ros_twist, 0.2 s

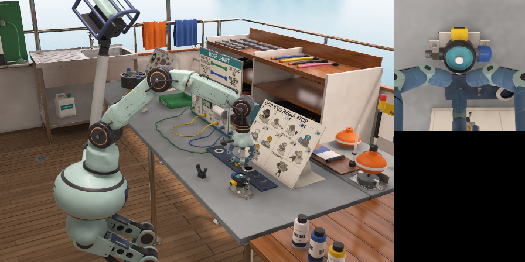R 508 -273 132, 1 0 -100, 24 97 0, 20, tips 0 -18 132, 15 9 133, -15 9 133. Base. Camera 50 -1683 883, 17 91 -38, 98 -19 0

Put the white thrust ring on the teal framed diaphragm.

twist: {linear: {x: 0.005, y: 0.019, z: 0.006}, angular: {x: -0.02, y: -0.09, z: 0.09}}
gripper: {position: 0.027}
thumb: {thumb_x: 0.000, thumb_y: -0.031, thumb_z: 0.001}
index: {index_x: 0.024, index_y: 0.015, index_z: -0.001}
middle: {middle_x: -0.024, middle_y: 0.015, middle_z: 0.000}
cmd_vel: {linear: {x: 0.000, y: 0.000}, angular: {z: 0.00}}
